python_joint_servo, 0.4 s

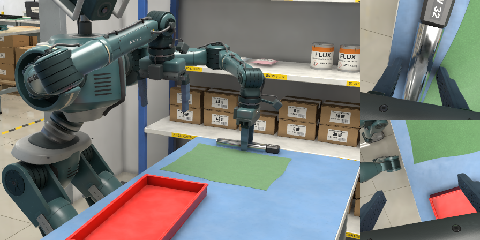R joints 107 46 -79 114 113 -99 -16, 374 -144 191, 1 12 -99, 100 -2 0, 110. L joints 93 34 -97 88 93 -86 56, 511 160 16, -1 0 -100, 5 -100 -1, 52. Torso joints 262. Base. Camera 944 -1285 490, -40 88 -26, 91 42 2
right.servo_j([1.865, 0.797, -1.372, 1.994, 1.968, -1.735, -0.271])
right.gripper.move(0.110)
left.servo_j([1.627, 0.596, -1.692, 1.529, 1.626, -1.492, 0.981])
left.gripper.move(0.052)
torso.move(0.262)
base.move(0.000, 0.000, 0.000)

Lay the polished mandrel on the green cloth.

left.servo_j([1.621, 0.597, -1.693, 1.528, 1.621, -1.486, 0.980])
